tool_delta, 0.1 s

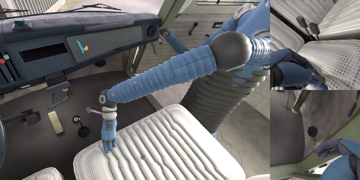R 183 759 1145, 0 100 0, -97 0 25, 116, tips 15 -27 139, 23 111 142, 6 111 142, -11 111 137. L -65 727 281, 3 98 -22, -12 22 97, 4, tips 16 -29 144, 15 -60 142, 6 -35 76, -9 -33 64. Camera 752, 7 74 67, 100 -9 0

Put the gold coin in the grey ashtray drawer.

R500500500500500500500 L500483490500500500496t500495500i500505498m501500497r500500499
